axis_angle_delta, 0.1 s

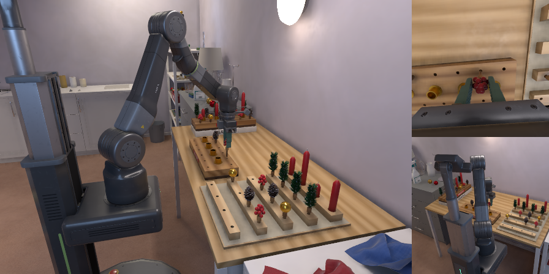R 493 208 120, 0 0 -100, 0 -100 0, 32. Base. Camera 163 -826 550, 20 92 -35, 97 -22 -1

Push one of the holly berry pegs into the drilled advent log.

position: 0.0 -0.1 -0.4; rotation: 0.50 -0.86 0.08 0.1; gripper: 2.9
base: 0.0 0.0 0.0
